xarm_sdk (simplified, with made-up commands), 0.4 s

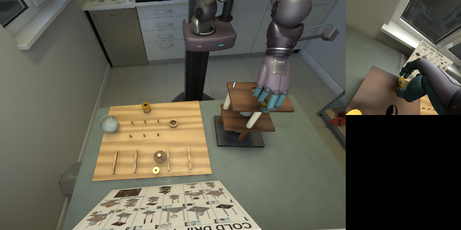R 661 89 281, -2 0 -100, 97 -24 -2, 33, tips 15 23 124, 24 70 125, 7 71 125, -10 41 64, -22 40 58. Base. Camera 957 -191 662, -58 -2 -82, 5 100 -5
arm.set_servo_cartesian([661.2, 88.9, 280.7, -178.7, 0.0, 76.3])
arm.set_gripper_position(289)
arm.move_thumb(15.1, 22.9, 124.1)
arm.move_index(23.8, 70.5, 125.4)
arm.move_middle(6.5, 70.6, 124.9)
arm.move_ring(-10.0, 41.0, 63.5)
arm.move_little(-21.8, 39.5, 58.1)
base.move(0.0, 0.0, 0.0)

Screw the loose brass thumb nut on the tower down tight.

arm.set_servo_cartesian([661.6, 88.7, 282.6, -179.7, 0.1, 129.2])
arm.set_gripper_position(290)
arm.move_thumb(15.3, 23.0, 124.2)
arm.move_index(23.8, 70.9, 125.4)
arm.move_middle(6.5, 70.7, 124.9)
arm.move_ring(-9.9, 39.9, 65.8)
arm.move_little(-20.9, 39.5, 58.8)
base.move(0.0, -0.2, 0.0)
